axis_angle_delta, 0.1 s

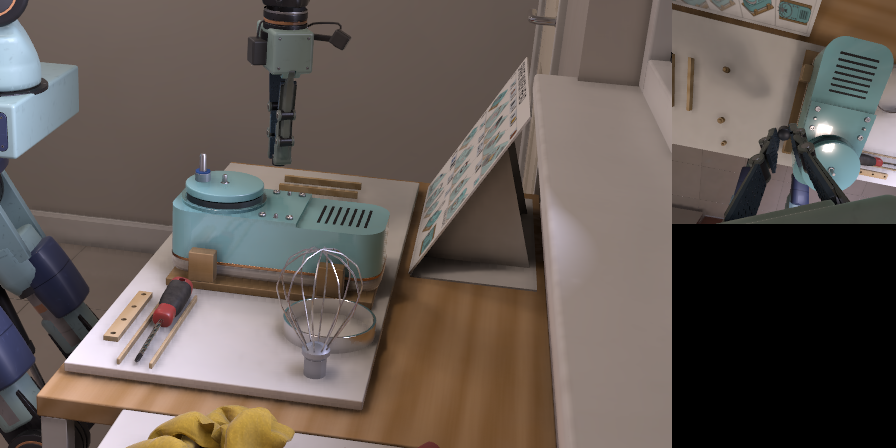R 456 19 895, 0 0 -100, 43 -90 0, 20. Base. Camera 685 -1514 1366, -8 93 -35, 99 11 6

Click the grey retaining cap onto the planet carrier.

position: -2.5 -4.2 1.6; rotation: -0.06 0.09 -0.99 3.0; gripper: 0.0
base: 0.0 0.0 0.0
